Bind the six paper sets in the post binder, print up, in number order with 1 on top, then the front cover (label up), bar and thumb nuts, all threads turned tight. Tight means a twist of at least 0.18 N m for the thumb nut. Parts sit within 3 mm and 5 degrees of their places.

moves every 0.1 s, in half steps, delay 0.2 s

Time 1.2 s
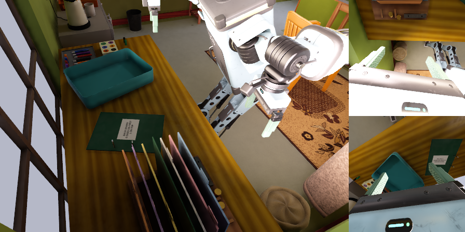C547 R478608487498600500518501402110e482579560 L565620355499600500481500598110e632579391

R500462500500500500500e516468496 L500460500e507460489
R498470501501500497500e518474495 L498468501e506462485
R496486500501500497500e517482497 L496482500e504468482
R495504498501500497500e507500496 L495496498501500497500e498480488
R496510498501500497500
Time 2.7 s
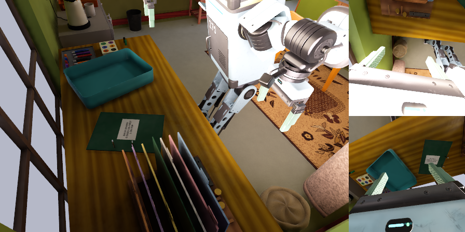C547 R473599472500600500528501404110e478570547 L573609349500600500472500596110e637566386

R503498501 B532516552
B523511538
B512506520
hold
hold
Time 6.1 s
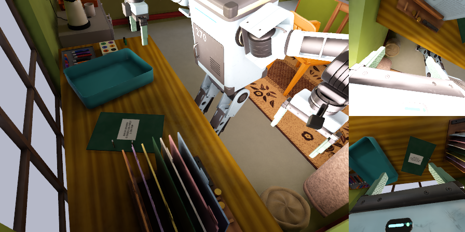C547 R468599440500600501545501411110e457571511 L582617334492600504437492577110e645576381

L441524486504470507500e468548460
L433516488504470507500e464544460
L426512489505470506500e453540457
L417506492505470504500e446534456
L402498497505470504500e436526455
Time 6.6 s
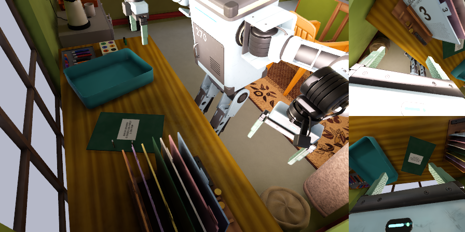C547 R468599440500600501545501411110e457570511 L567623330484599505420484557110e637589370

L387496512506476503500e421512453
L376502531512484501500
L373502546515490499500
L377498555514492497500e403488465
L385494560512492496500e408476476
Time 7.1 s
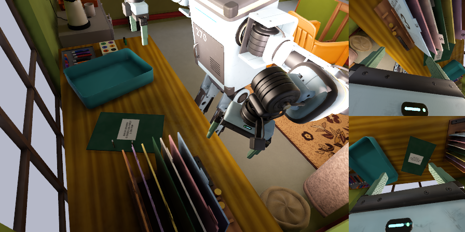C547 R468599440500600501545501411110e457571511 L537623333481598509410479537110e618594358

L391486563508492494500e403470483
L399486566506490490500e404472489
L407484564504490491500e410466497
L418486563502488490500e414458504
L427480563497488490500e420456510
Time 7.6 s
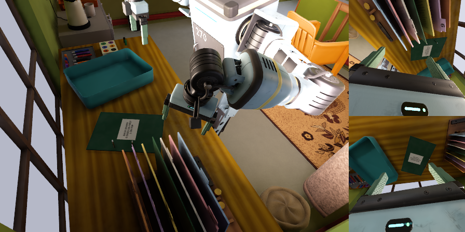C547 R468599440500600501545501411110e457570511 L508620350486598516405482528110e591589352

L437480560494488489500e424458515
L444484556494488489500e429460519
L449482549494488492500e440458522
L458484545492488493500e449458524
L465488541490488494500e456466523
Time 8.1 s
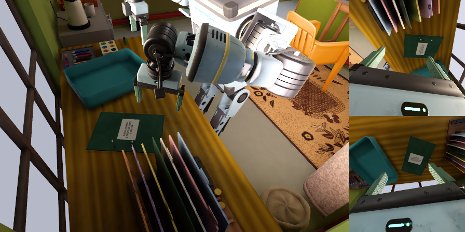C547 R468599440500600501545501411110e457571511 L489615365495599511402493517110e569577355

L469488536491490496500e462470522
L475488529494492497500e468472521
L481490524494492497500e474474520
L485490519495494498500
L491494514496496500500
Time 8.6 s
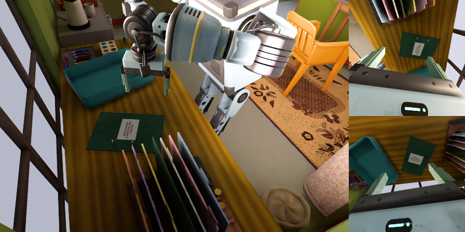C547 R468600440500600501545501411110e457571511 L481613374499600504400499508110e557568361

L495500507497496499500
hold
hold
hold
R495506503501504497500 L495510503
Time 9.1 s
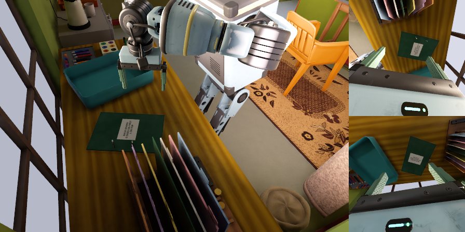C547 R468599440500600501545501411110e457571511 L479611377500600500400500504110e553565363

R489514506501508497500e495498512 L488526504
R480526510502516495500e492494520 L479548504
R473532517503522492500e490494523 L473564505
R465542520503528489500e486502530 L465582507
R459548521504532487500e483516527 L460596510
R457550522504534487500 L458600511
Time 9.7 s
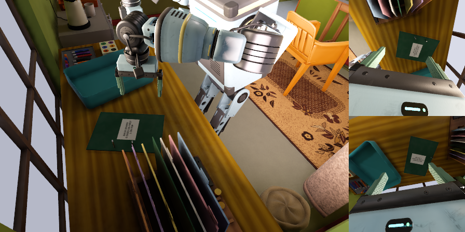C547 R465603441503600502537500407110e456570515 L476618378500600500400500504110e550569364

R457552522504534487500 L458600511e456542514
R459550521504534487500 L457598509e456542519
R459550521505534488500 L458598511e455546521
R459552521505532488500 L460600510e454554524
R458550519504532487500 L458598511e454556528
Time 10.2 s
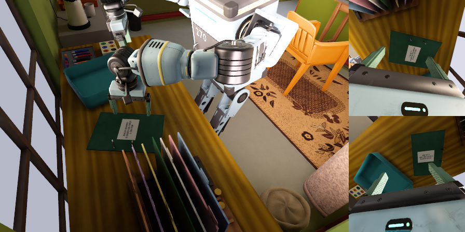C547 R453618448517599503504502400110e451577522 L463647381500600500400500504110e538580367

R457550522504534487500 L458598511501500502500e454558533
R457552522504534487500 L460600510
R458550519505532488500 L463588508
R458550519505532488500 L470572507
R459550521504534487500 L478552505
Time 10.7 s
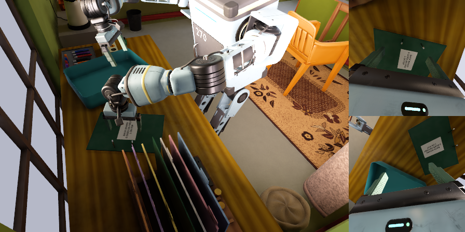C547 R442632454529596500474508404110e447586528 L452674383500600500400500504110e525596376

R459548521502534487500 L486534503
R464544517503530489500 L492516502
R469538514504524491500
R478528509503518494500 L500500500
R485518506501510497500
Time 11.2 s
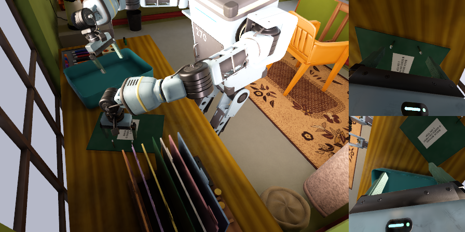C547 R431645459539592493447516416110e446595531 L447686384500600500400500504110e519606383

R493508504499504498500
R498502501500502500500
R500500500
hold
L500502500
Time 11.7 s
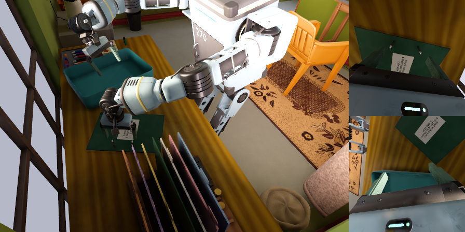C547 R427649461542590490440519422110e446598531 L447687384500600500400500504110e519606383

L503512496
L503526494
L504538491
L503542494
L501534497
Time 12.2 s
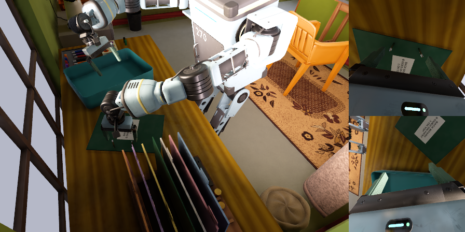C547 R427649461541590490440519422110e446598531 L447690383500600500400500504110e519608383

L500522500
hold
hold
L500500500500500500497
hold
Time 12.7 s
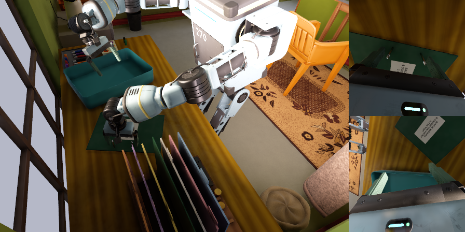C547 R427649461541590490440519422110e446598531 L448697383500600500400500504110e519613385

L500500500500500500497
L500500500
L500500500500500500497
hold
L500500500500500500497
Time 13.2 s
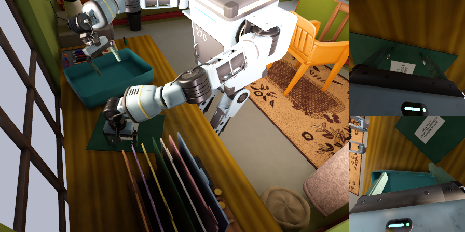C547 R427649461541590490440519422110e446598531 L448697383500600500400500504104e519613385

hold
L500500500500500500497
hold
L500500500500500500497
hold
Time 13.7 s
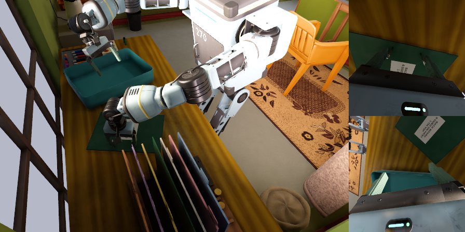C547 R427649461541590490440519422110e446598531 L448697383500600500400500504095e519613385

L500500500500500500497
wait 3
L501500502500502500500
L502500504500504500500e496494502
L501500506500510500500e496492502
L501500511500514500500
L502500512500518500500
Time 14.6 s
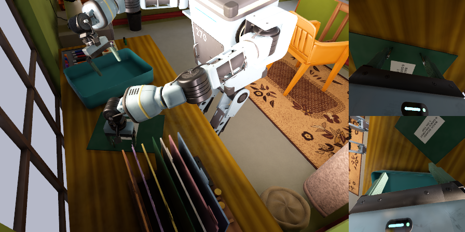C547 R427649461541590490440519422110e446598531 L448697383500600500400500504092e519612385

L503500514500522500500
L503498514500526500500
L503498519501530502500
L503498519501530502500
L503498519499528503500
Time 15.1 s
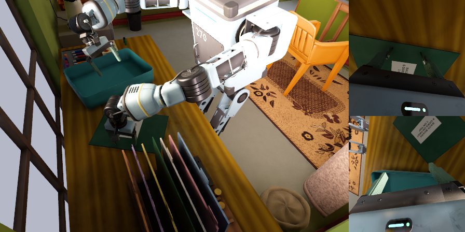C547 R427649461541590490440519422110e446598531 L448697386501600500402501521092e519612385

L503498519498528501500
L505498518500530500500
L505500518500530500500
L505500518501528502500
L503498519501528502497e497492499
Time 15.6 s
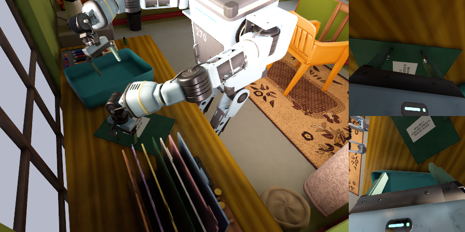C547 R427649461541590490440519422110e446598531 L449697392500600500411500546091e519611384

L503498519500530500500
L503498519500530500500
L504500521500528500497
L502500521501526502500
L500500522501524502497
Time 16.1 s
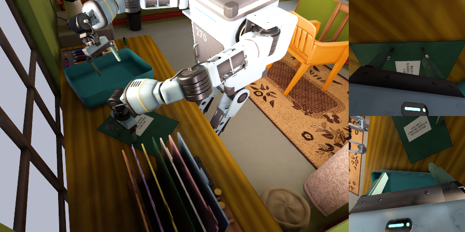C547 R427649461541590490440519422110e446598531 L450697396500600500426500568088e519610384

L499500512500514500500
L500500504500504500497
hold
L500500500502500499497
hold
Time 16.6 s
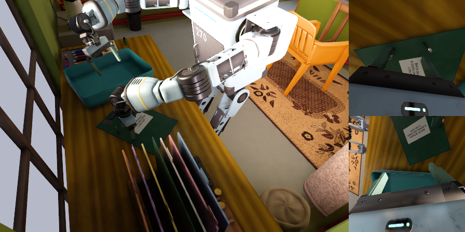C547 R427649461541590490440519422110e446598531 L450697400500600500439500579079e519610385

L500502500500500500497
hold
L500500500500500500497
hold
L500500500500500500516
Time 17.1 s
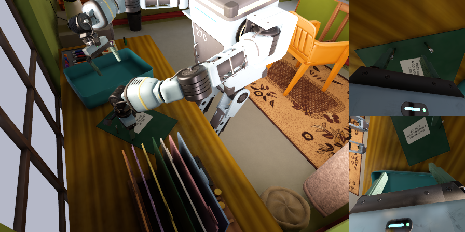C547 R427649461541590490440519422110e446598531 L450697400500600500439500579073e519610385

hold
hold
hold
L500500500500500500516
hold
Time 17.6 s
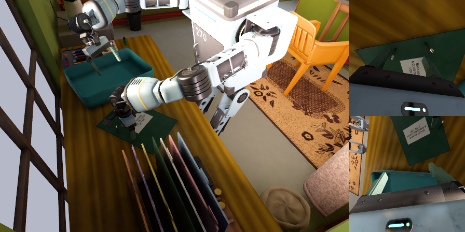C547 R427649461541590490440519422110e446598531 L450697400500600500439500579087e519610385

L500500500
hold
L500500500500500500507
L500500500500498500500
L497500499500494500500
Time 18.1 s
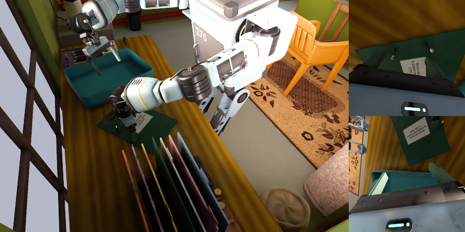C547 R427649461541590490440519422110e446598531 L450697400500600500439500579103e519610385

L495500498500486500500
L493500499500478500500
L492500497500472500500
L489500497500470500500
L489500497500468500500
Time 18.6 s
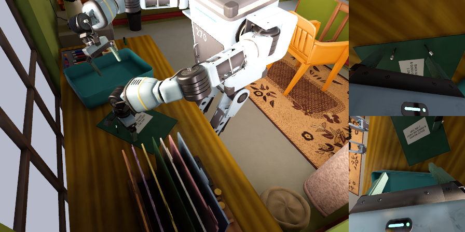C547 R427649461541590490440519422110e446598531 L450697400500600500431500573110e518610385

L490500498500470500500
L494500497500476500500
L495500498500484500500
L497500499500490500500
hold
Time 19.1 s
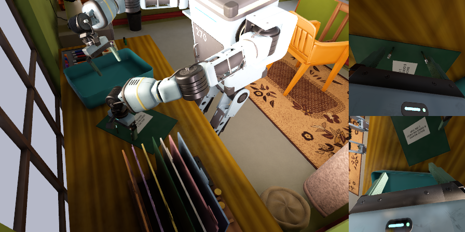C547 R427649461541590490440519422110e446598531 L447697399500600500414500551110e517612388

hold
hold
hold
L497502499
hold
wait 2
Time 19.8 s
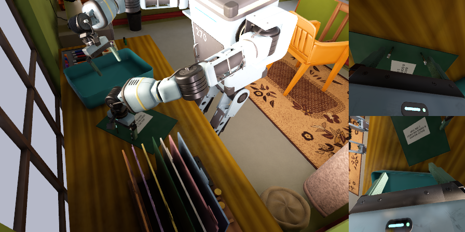C547 R427649461541590490440519422110e446598531 L447697399500600500412500548110e517612388

L500500500500500500494
hold
L500500500500500500494
hold
L500500500500500500494
